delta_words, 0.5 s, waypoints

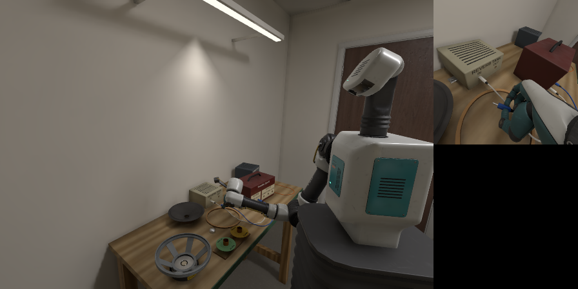R 43 590 1016, -36 93 9, 36 5 93, 1, tips 17 35 106, 19 56 108, 7 45 63, -10 43 56, -22 42 51. Base. Camera 646, 0 22 98, 100 0 0

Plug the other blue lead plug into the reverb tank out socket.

R right 23 up 29 away 85 tipaway 7 cw 13 tipright 5 close 1t501506497i501494497m500500500r500500500l500500500 B500500500
